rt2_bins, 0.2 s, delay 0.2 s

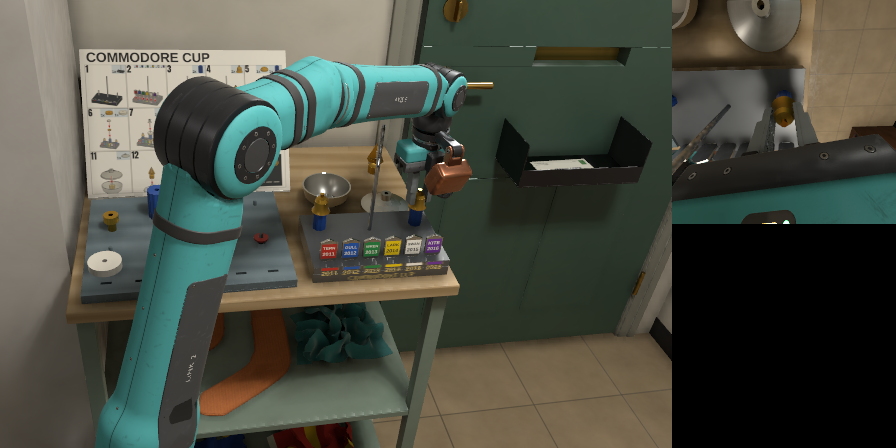R 658 -405 881, 0 0 -100, 45 -90 0, 25. Camera -502 -244 1590, 82 0 -57, 5 -100 8

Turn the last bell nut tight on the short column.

0 128 128 128 128 128 127 163
